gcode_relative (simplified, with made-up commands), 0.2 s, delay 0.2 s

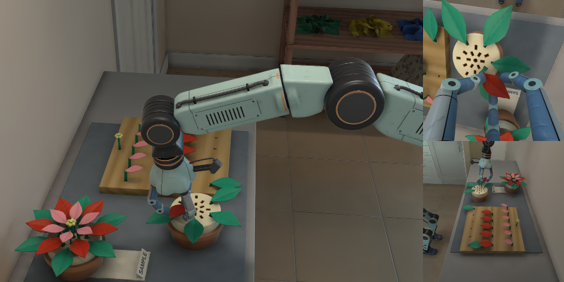R 632 7 134, -11 -13 -99, 35 92 -16, 33, tips 0 -24 146, 21 10 146, -22 12 147. Base. Camera 514 913 976, 5 -81 -59, -100 -7 2

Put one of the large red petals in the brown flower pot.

G91 G1 X0.4 Y0.1 Z-2.5 A0.2 B0.0 C-0.3 S32.5
M100 (thumb) 0.0 0.6 0.8
M100 (middle) 1.7 -0.4 -0.7
